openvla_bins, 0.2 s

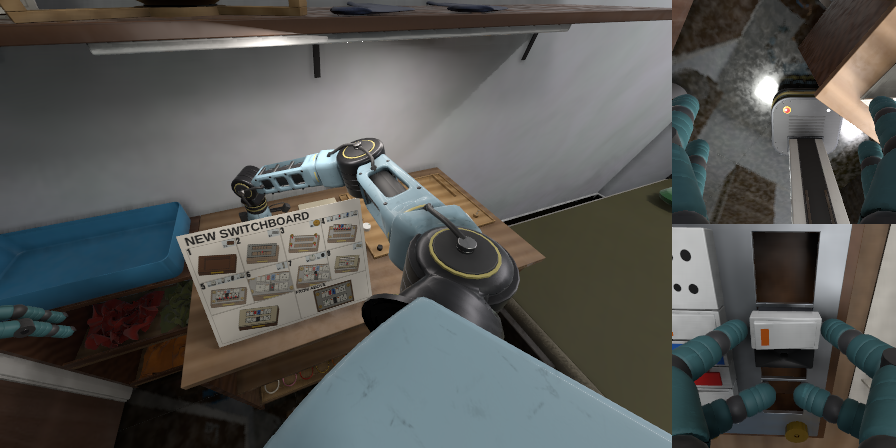R -227 44 734, -3 68 74, 32 70 -63, 49, tips 19 -32 131, 19 33 131, -19 14 109, -19 -13 109. L -464 192 307, 0 70 72, 58 -58 57, 112, tips 19 66 131, 19 -66 131, -19 -66 131, -19 66 131. Base. Head -54 46. Camera 626, 0 -70 -72

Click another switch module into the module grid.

128 122 122 129 128 128 112 128 128 128 128 128 128 128 128 128 128 128 128 128 128 128 128 128 128 255 128 128 128 128 128 128 128 128 128 128 128 128 128 128 128 128 128
